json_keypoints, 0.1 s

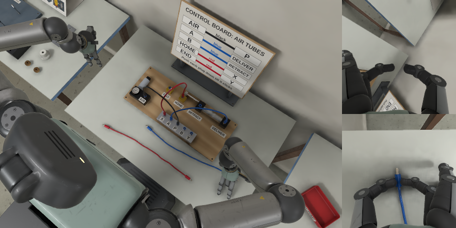R 389 -402 3, -6 -40 -92, -100 -3 8, 6, tips 0 -14 129, 23 89 139, 0 10 130, -23 97 134. L 478 463 244, 50 28 -82, 68 46 57, 18, tips 0 19 129, 23 -100 131, 0 -16 130, -23 -102 129. Base. Camera 177 -206 1182, 23 19 -95, 60 -80 -1
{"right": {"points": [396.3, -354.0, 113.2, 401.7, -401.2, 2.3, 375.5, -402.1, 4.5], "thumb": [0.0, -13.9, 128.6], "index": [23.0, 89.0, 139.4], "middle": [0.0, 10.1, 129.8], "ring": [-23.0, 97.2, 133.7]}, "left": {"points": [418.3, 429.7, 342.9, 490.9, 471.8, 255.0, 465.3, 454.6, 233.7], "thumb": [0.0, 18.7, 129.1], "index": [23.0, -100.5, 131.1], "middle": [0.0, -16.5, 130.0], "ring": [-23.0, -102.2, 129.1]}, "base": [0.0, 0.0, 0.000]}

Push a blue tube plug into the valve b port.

{"right": {"points": [395.7, -353.6, 116.2, 398.5, -401.0, 5.6, 378.6, -401.7, 7.1], "thumb": [0.0, 0.0, 119.6], "index": [23.0, 82.3, 143.2], "middle": [0.0, -10.9, 115.8], "ring": [-23.0, 91.3, 138.5]}, "left": {"points": [418.6, 429.3, 342.9, 491.2, 471.6, 255.2, 465.3, 454.1, 233.6], "thumb": [0.0, 18.4, 128.3], "index": [23.0, -103.1, 128.6], "middle": [0.0, -17.2, 129.6], "ring": [-23.0, -102.3, 129.0]}}
